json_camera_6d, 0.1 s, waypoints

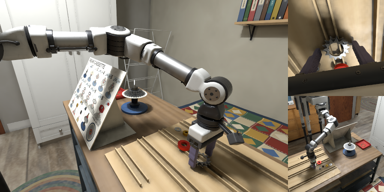R 181 193 458, -3 93 37, -83 19 -53, 74. Base. Camera 377, 3 -93 -38
{"arm": {"position": [0.181, 0.193, 0.458], "rotation": [0.557, 0.322, -0.765, -0.830, 0.186, -0.526], "gripper": 0.074}, "base": [0.000, 0.000, 0.000]}

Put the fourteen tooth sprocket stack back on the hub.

{"arm": {"position": [0.181, 0.192, 0.458], "rotation": [0.561, 0.328, -0.760, -0.827, 0.186, -0.531], "gripper": 0.034}, "base": [0.000, 0.000, 0.000]}
